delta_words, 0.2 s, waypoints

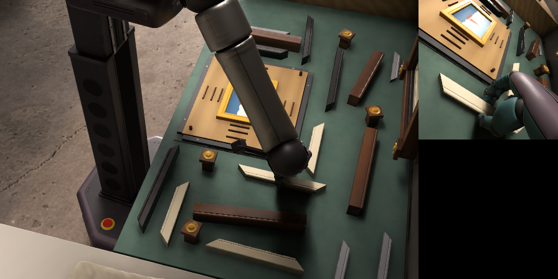R 168 1020 776, -1 100 -1, 30 1 95, 20, tips 15 29 124, 24 63 125, 6 64 125, -10 41 65, -21 39 58. Base. Camera 1043, 0 75 66, 100 0 0

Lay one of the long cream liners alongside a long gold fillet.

R right 1 up 1 close 16t502521493i498488497m499489496r500500497l501501497 B500500500
